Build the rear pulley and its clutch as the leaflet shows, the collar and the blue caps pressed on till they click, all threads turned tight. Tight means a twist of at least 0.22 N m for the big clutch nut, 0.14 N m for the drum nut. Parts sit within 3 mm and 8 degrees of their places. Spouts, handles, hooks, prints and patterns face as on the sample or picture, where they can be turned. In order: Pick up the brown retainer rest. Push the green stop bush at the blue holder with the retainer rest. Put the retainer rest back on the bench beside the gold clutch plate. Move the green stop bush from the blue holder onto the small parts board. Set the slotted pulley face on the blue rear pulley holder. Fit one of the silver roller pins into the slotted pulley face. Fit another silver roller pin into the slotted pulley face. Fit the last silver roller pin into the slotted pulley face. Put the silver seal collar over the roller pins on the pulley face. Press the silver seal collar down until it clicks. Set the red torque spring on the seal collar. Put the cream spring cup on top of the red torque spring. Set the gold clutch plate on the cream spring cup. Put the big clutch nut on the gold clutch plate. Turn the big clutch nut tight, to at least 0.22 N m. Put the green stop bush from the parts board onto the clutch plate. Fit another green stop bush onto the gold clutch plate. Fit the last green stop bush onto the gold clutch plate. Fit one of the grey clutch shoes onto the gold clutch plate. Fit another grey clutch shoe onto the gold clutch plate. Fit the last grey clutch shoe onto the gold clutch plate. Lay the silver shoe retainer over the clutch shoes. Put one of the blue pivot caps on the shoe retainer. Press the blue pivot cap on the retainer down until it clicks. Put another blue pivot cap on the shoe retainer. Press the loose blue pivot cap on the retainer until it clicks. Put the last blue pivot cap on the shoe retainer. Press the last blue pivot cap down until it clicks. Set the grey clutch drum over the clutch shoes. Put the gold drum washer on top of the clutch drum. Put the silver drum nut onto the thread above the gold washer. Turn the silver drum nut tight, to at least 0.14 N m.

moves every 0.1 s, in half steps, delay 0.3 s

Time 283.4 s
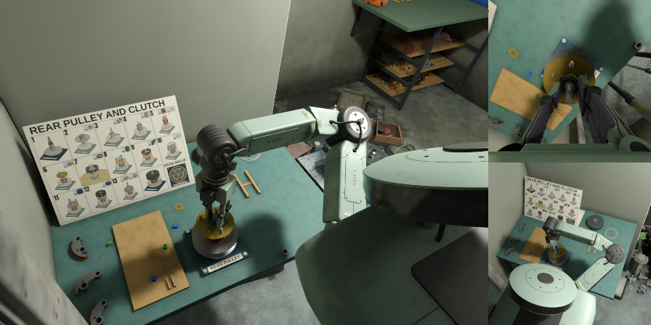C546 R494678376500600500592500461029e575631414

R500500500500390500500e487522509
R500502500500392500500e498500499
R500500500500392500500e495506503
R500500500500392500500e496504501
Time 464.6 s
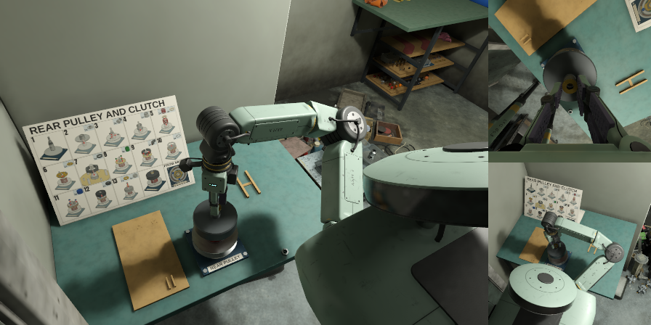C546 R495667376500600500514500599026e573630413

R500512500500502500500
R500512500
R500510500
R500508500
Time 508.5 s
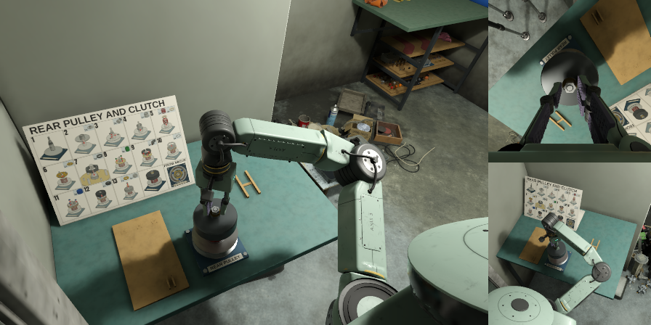C546 R494670376500600499400500501028e579638386

R500500500499394502500
R500500500502392501500e497508503
R498500499500404500500e500500500
R501500498500442500500
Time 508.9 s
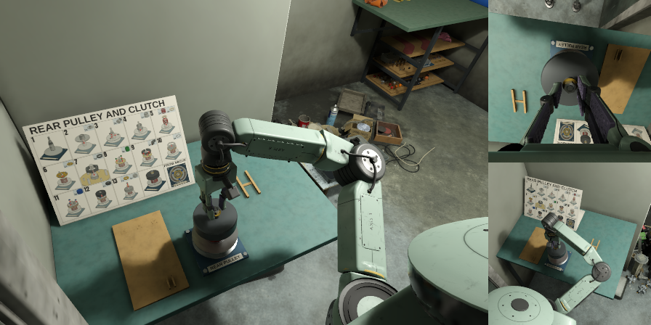C546 R494670376500600499430500428028e579638386

R500500500500480500500
hold
R500500500500500500485
hold
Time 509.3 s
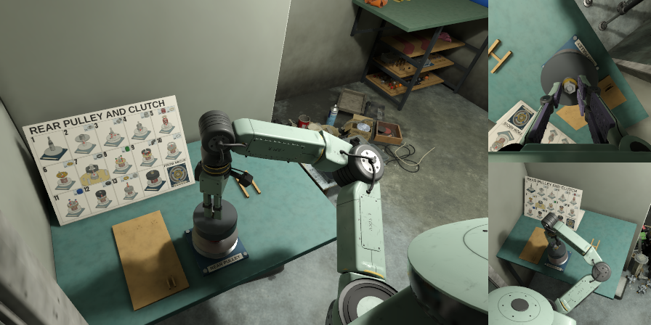C546 R494670376500600500480500402028e579639386

hold
hold
hold
hold
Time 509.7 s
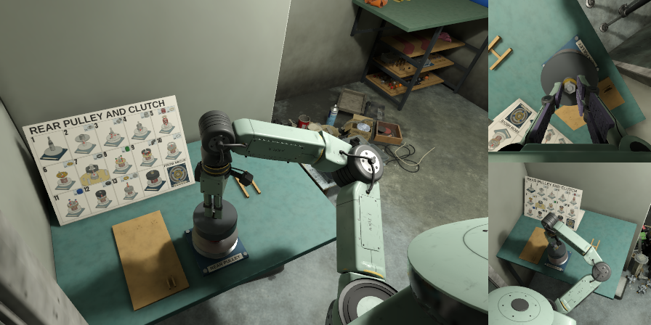C546 R494670376500600500481500402019e579639386

R499500502500508500492
R500500500500546500500
R500500500500584500500
R499500502500600500500e517452478
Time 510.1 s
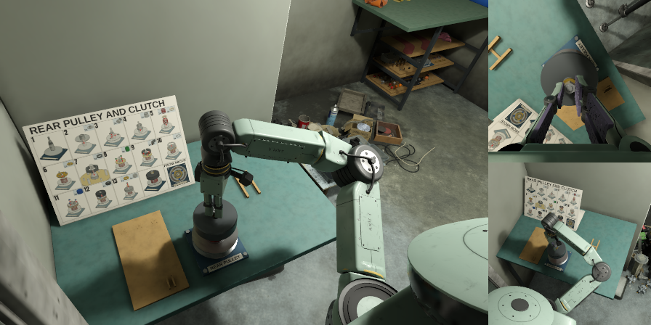C546 R494670376500600500480500402019e579639386

R499500502501606498500
R499500502501604498500e506476487
R499500502501608498500e504492495
R499500502500606500500e502498499
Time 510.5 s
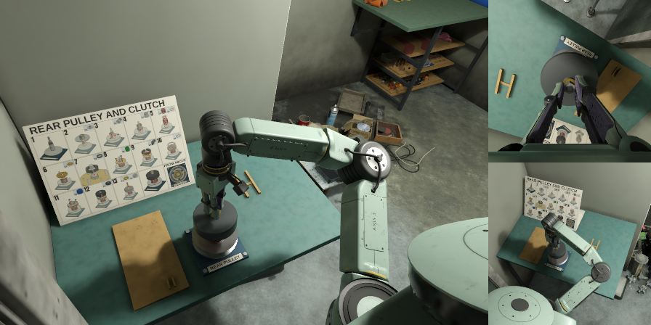C546 R494670376500600499427499432019e582630382

R501500502502606499500e499502502
R501500502501606498500e501498498
R501500502501606498500e500500500
R501500502501604498500e500498500
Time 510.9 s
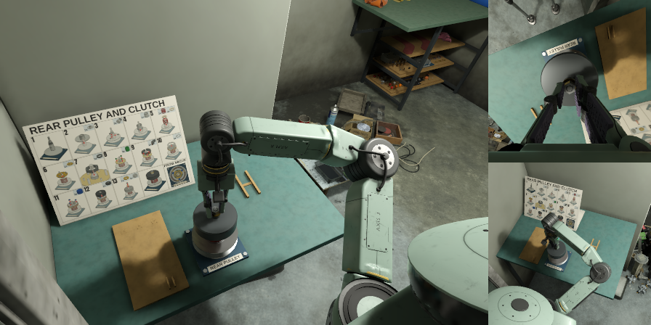C546 R494670376500600499400500506019e582629382

R501500502501608498500e500498500
R502500501501606498500e500502500
R502500501501604498500e501498498
R502500501501606498500e498500499
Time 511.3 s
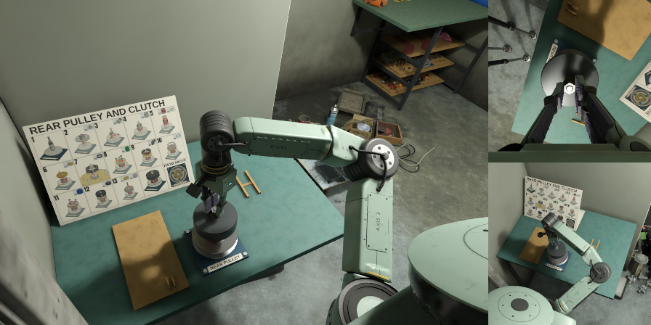C546 R494670376500600499436500577019e582628381

R502500501501604498500e496508505
R502500501501606498500e498502501
R502500501501608498500e498502501
R502500501501604498500e500498500
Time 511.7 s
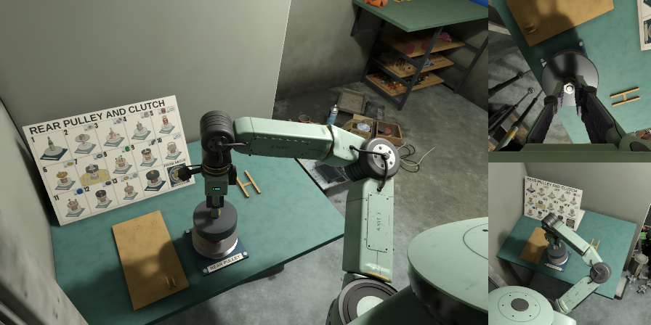C546 R494670376500600500510500599019e582629382

R502500501501606498500e500498500
R502500501499606498500e498502501
R500500500500496500500e500500500
hold
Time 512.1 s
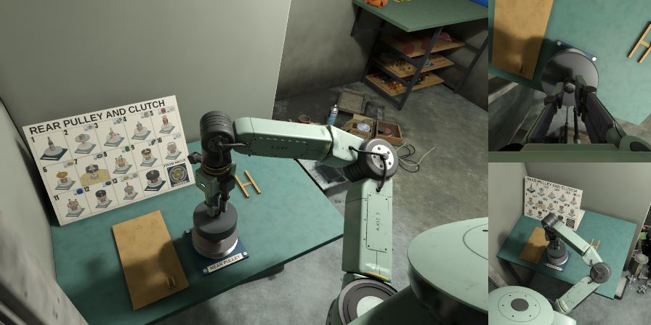C546 R494670376500600500584500554019e582629382

hold
hold
hold
hold
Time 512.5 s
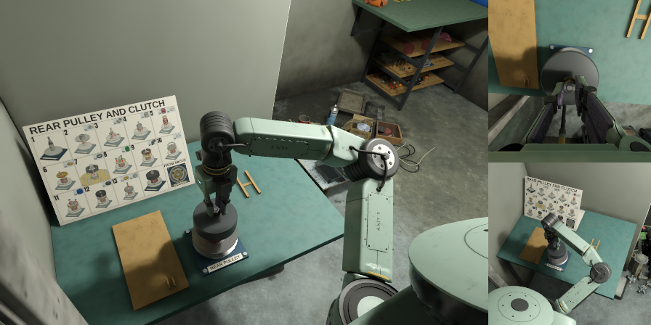C546 R494670375500600500584500554019e582629382

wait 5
R499500504502502501500
R499500504502506501500
R499500504500506500500
R499500504500506500500
R499500504502506501500
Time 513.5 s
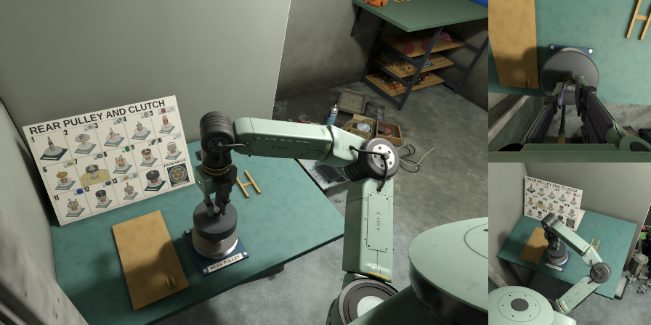C546 R494670375500600500585500552019e582628381

R499500502502506501500
R499500504500508500500
R499500504500508500500
R499500504502506501500
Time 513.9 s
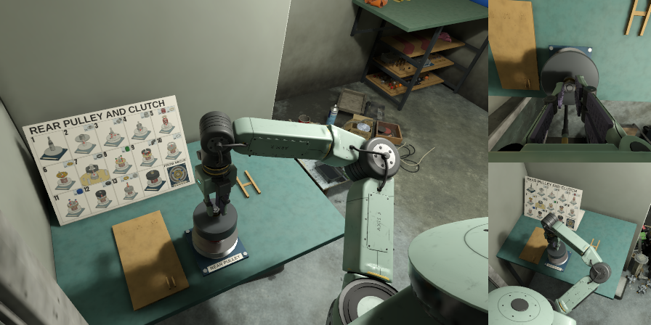C546 R494670375500600500587500548019e582628381

R499500502502506501500
R499500502502508501500e500510506
R499500504500508500500e496520511
R499500504500508500500e497520510
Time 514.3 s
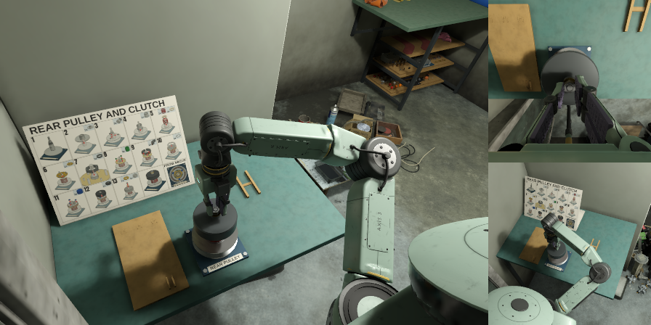C546 R494670375500600500590500544019e582627381

R499500502500508500500e498510506
R501500502502506501500
R501500502502504501500
hold
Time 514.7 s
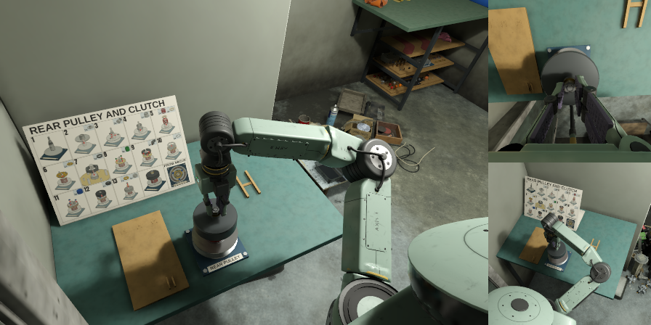C546 R494670376500600500592500539019e581630382

R501500502500502500500
hold
hold
hold
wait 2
